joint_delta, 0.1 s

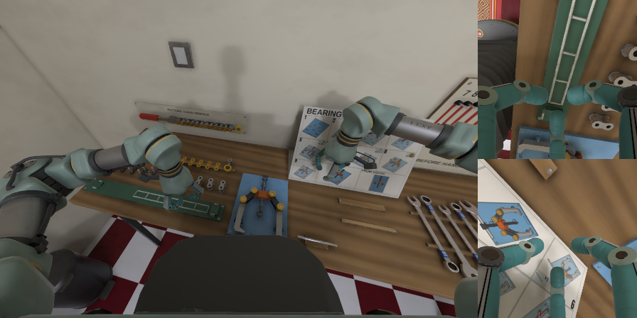R joints 92 57 -94 104 -123 105 97, 493 -327 101, 0 0 -100, -11 99 0, 37, tips 0 -26 147, 23 13 147, -23 13 147. L joints 71 43 -71 129 -145 129 67, 392 179 86, 0 0 -100, 86 50 0, 24, tips 0 21 133, 17 -10 133, -17 -10 133. Torso joints 327. Base. Head 0 46. Camera 120 -2 563, 69 0 -73, 0 -100 0

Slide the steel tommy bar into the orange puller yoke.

R499506501502501497497501t500500500i500500500m500500500 L503495498503498505505499t500500500i500500500m500500500 B497491488
